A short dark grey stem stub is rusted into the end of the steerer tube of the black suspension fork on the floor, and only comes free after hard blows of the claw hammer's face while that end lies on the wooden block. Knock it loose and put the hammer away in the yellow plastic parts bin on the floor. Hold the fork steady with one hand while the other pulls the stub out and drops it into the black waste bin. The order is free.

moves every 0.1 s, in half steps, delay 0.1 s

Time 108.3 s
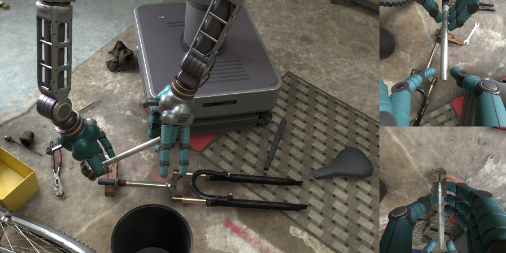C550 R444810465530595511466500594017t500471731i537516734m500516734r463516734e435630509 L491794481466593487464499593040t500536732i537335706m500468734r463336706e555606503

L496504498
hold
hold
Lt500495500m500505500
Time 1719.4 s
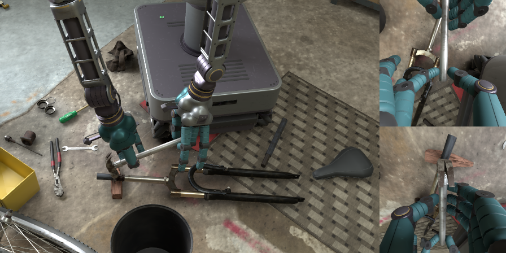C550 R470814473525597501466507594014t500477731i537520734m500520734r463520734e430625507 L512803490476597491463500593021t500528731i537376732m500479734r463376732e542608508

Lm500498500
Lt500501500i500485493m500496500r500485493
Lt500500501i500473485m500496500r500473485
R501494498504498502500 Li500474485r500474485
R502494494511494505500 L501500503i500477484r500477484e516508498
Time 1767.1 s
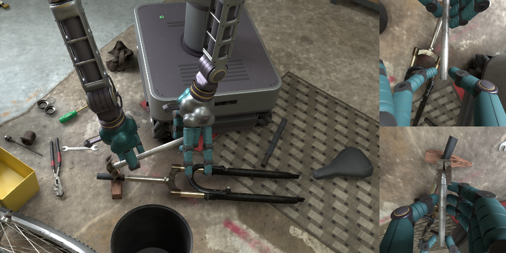C550 R471813472523597507465502593016t500476731i537521734m500520734r463519734e427629512 L514802489476597491463500593028t500530732i537341712m500473735r463336707e545607507

Lt500496500m500505500
Lt500501500m500505500
Lt500501500m500505500
Lt500499500m500501500
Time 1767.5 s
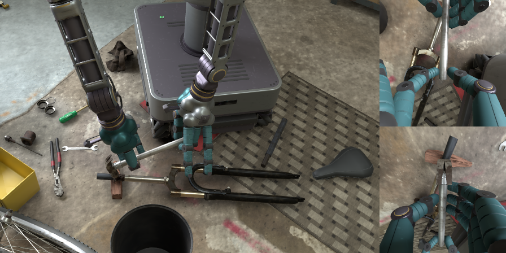C550 R471813472523597507465502594016t500476731i537522734m500520734r463519734e427629512 L514802489476597491463500593020t500527732i537342712m500479735r463336707e545607507

Lt500491497i500497497m500509496r500504504
Lt500484494i500501501m500519491r500510508
Lt500480492i500506505m500527487r500510508
R500494500 Li500509507r500510508
Li500510507r500510507
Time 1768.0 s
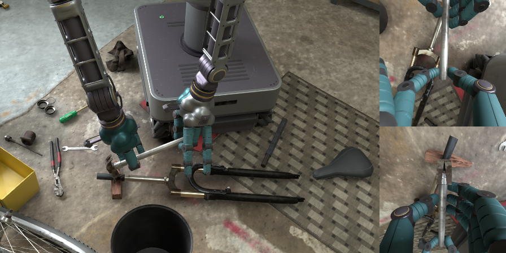C550 R471813472523597507465502594016t500476731i537522734m500520734r463519734e427629512 L514802489476597491463500593015t500525731i537345715m500481734r463344714e545607507

Li500508505r500510507
Li500504502r500511507
Lr500511507
Li500495497r500511506
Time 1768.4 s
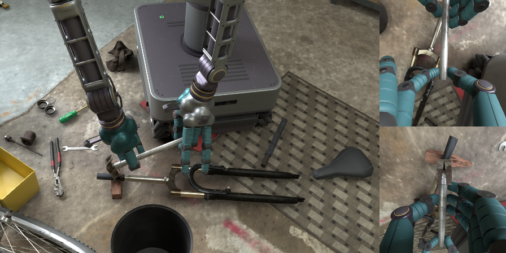C550 R471813472523597507465502594016t500476731i537522734m500520734r463519734e427629512 L514802489476597491463500593015t500525731i537363727m500481734r463355722e545607507

Lt500491497i500496497m500514495r500502501
Lt500499500i500498499m500501500r500493496
Lt500501500m500499500
Lt500502500i500504503m500499500
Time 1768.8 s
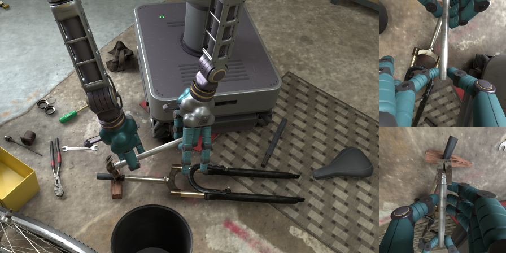C550 R471813472523597507465502594016t500476731i537522734m500520734r463519734e427629512 L514802489476597491463500593016t500525731i537361726m500481734r463361725e545607507

Lt500502499i500501501m500499499
Lt500503499i500499499m500497499r500498499
Lt500504500i500496497m500495500r500497498
Lt500503500m500496500
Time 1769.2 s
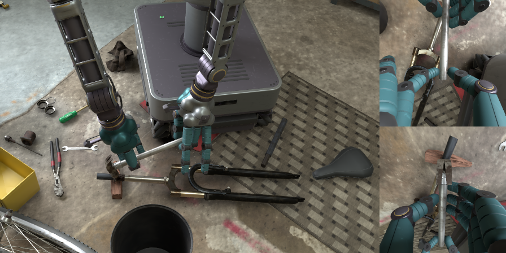C550 R471813472523597507465502594016t500477731i537522734m500520734r463519734e427629512 L514802489476597491463500593021t500528731i537364728m500478734r463355722e545607507

Lt500501500i500489493m500497500r500494495
Lt500500501i500486491m500498501r500489491
Li500478484m500498501r500487490
R501494498502498501500 Li500486489r500488491
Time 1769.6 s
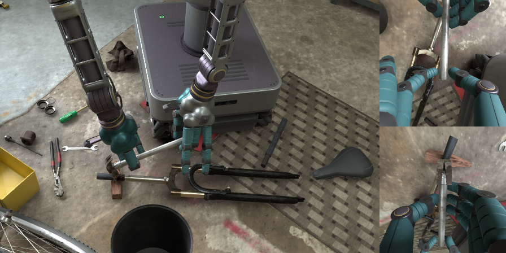C550 R471813472523597507465502593016t500477731i537522734m500520734r463519734e427629512 L514802489476597491463500593028t500530731i537359725m500474734r463349717e545607507

Li500492494m500499500r500493494
R501494498502500501500 Li500493495r500497497
Lr500499499
Li500494495r500494494
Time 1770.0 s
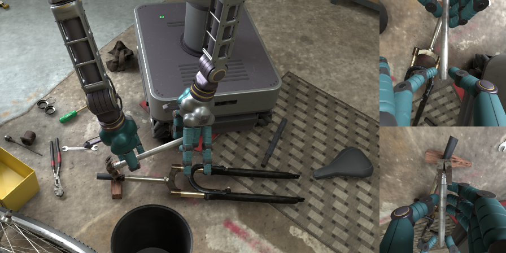C550 R471813472523597508464500593016t500477731i537522734m500520734r463519734e428629512 L514802489476597491463500593029t500530732i537348717m500473735r463341711e545607507

Li500494495r500494494
Li500494495r500494495
L498492499i500494494r500496496
L498490499t500497500i500492493m500503500
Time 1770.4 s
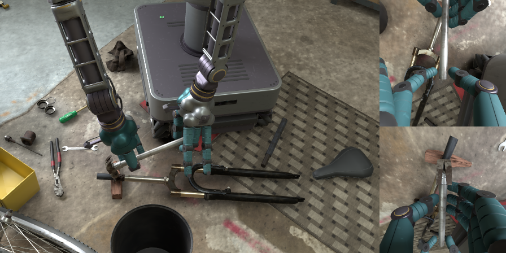C550 R471813472522597508464500593016t500477731i537522734m500520734r463519734e428629512 L514802489476597491463500593029t500530732i537344714m500472735r463341711e545607507

Lt500495500m500505500r500497497
Lt500495500
Lt500495500m500505500
Rt500517493i500489496m500489496 Lt500501500m500505500
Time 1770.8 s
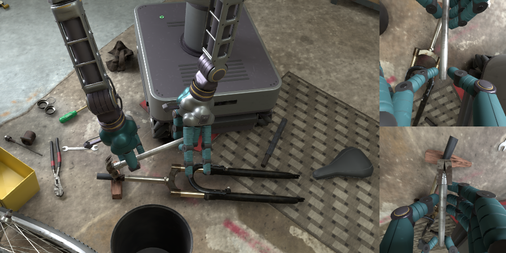C550 R471813472522597508464500593016t500477731i537522734m500520734r463519734e428629512 L513801488476597491463500593022t500527732i537337708m500476735r463341711e545606506

Lt500499500m500501500
Lt500493497i500502501m500510496r500498498
Lt500484494i500507506m500520491r500502502
L499496502t500479492i500510509m500527488r500508506
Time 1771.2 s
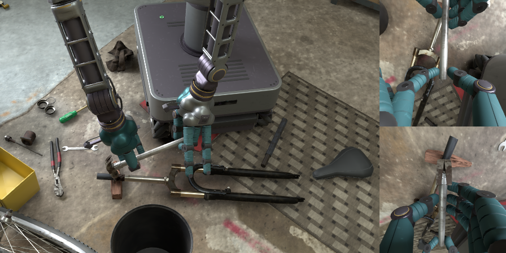C550 R471813472522597508464500593016t500476731i537521734m500520734r463519734e428629512 L513801488476597491463500593018t500526732i537338709m500479734r463341712e545606506

Lt500481492i500510508r500510508
Li500510508m500527488r500510507
Lt500482493i500510507r500505504
L502496501i500505503r500504502
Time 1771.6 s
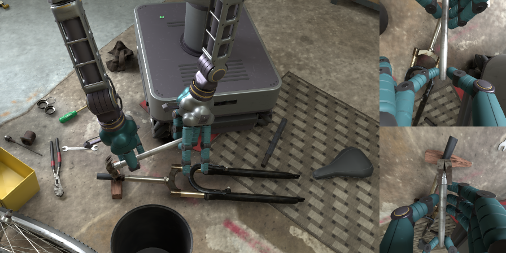C550 R471813472523597508464500593015t500476731i537521734m500520734r463519734e428629512 L513801489476597491463500593016t500524731i537353721m500479734r463354722e545606506

Lr500506504
R500490500498498504500
R500484500497498507500 Li500495497r500507504
R498476499495498511500 Lr500504502
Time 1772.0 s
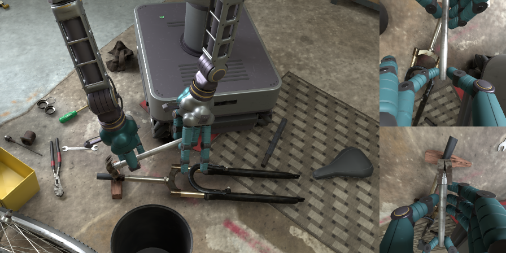C550 R471812472521597508464501593016t500476731i537522734m500520734r463519734e428629511 L513801489476597491463500593016t500524731i537364728m500480734r463360725e545606506

R496466498493500517500
R496460500494498521500e566422408 Lr500504502
R498462499494498519500
R500462500498498516500
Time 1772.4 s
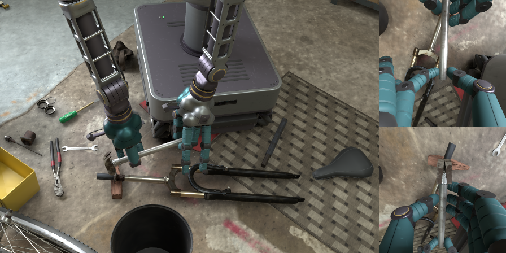C550 R470807471511599502464502593016t500476731i537522734m500520734r463519734e436616498 L513801488476597491463500593016t500524731i537358724m500480734r463365728e545606506

R497464503500498515500e582458443 Lr500504502
R498466506499498517500e550470467
R498470506498500516500e519482484
R500462504494502519500e494484493 L501498503r500503501
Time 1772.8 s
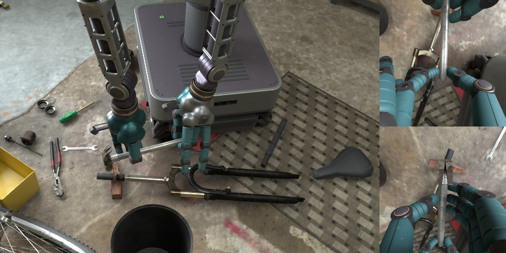C550 R470803471502600500463501593016t500476731i537522734m500520734r463519734e452606485 L513801488476597491463500593016t500524731i537358724m500480734r463369730e545606506

R503450503492500525500e492480493
R507448503489498526500e501484492
R509454499491498522500e518488488 Lr500503501
R504468500494500515500
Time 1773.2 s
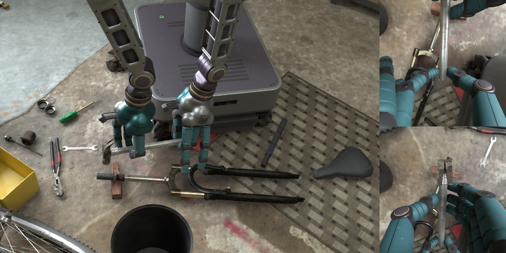C550 R470795472486599494463501593016t500476731i537522734m500520734r463519734e449602485 L513801488476597491463500593016t500524731i537358724m500480734r463372731e544606506

R502478501496500509500
R499486502
hold
hold
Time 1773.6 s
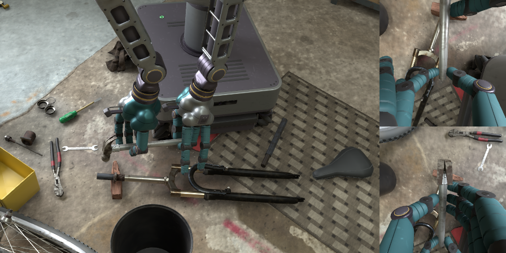C550 R471792472480598491463501593016t500476731i537521734m500520734r463519734e451601483 L513801488476597491463500593016t500524731i537358724m500480734r463375732e545606506

hold
R497498501t500511496i500493497m500493497r500495498
Rt500503499i500498499m500498499r500499499
Rt500499500i500501500m500501500r500501500
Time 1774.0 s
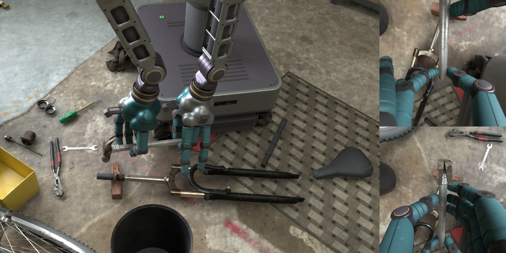C550 R471792471481598491463501593016t500476731i537522734m500521734r463520734e451601483 L513801488476597491463500593016t500524731i537358724m500479734r463375732e545606506

Rt500498500i500501500m500501500r500501500
Ri500501500m500502500r500502500
Rt500495500i500505500m500506500r500506500
Rt500492500i500508500m500509500r500509500
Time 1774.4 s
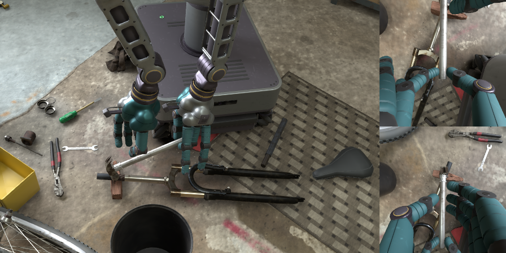C550 R470791471480598491463501593020t500474731i537523735m500523735r463522734e451601483 L513801489476597491463500593016t500523731i537358724m500480734r463375732e545606506

hold
hold
hold
Rr500501500
hold
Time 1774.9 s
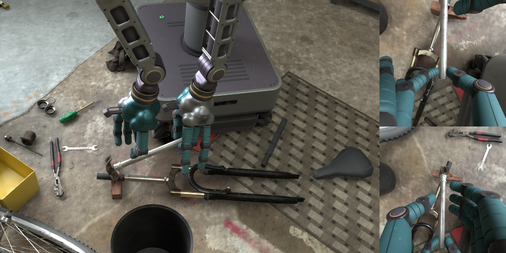C550 R470792472480598491463501593036t500467732i537531735m500531735r463530734e451601483 L513801489476597491463500593016t500523731i537358724m500480734r463375732e544606506

hold
hold
hold
R499498502
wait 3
R499506502502500494500i500499500
R499518502506500490500t500503500i500498500m500498500r500499500
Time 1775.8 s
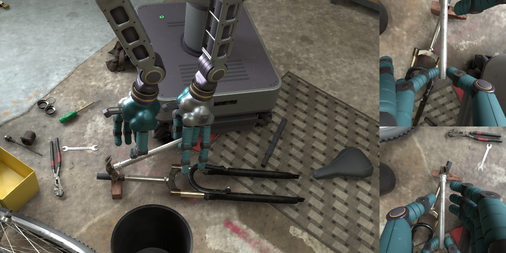C550 R470792472481598491463501593036t500467732i537531735m500531735r463530734e451602484 L513801489476597491463500593016t500523731i537358724m500480734r463375732e544606506

R497534503510500480500t500501500i500499500m500499500
R497540503511500474500t500502500i500499500
R495536507511500474500t500499500e529516497
R498528504506500479500e568512482
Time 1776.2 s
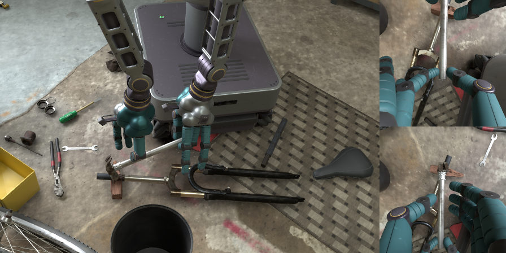C550 R470799472492600498463499593033t500468731i537530735m500530735r463530734e450604485 L513801489476597491463500593016t500523731i537358724m500480734r463375732e544606506

R500524500504502484500
R494520498503502486500e645526477
R495522491507500483500e624546499
R492528494509498482500e576566520
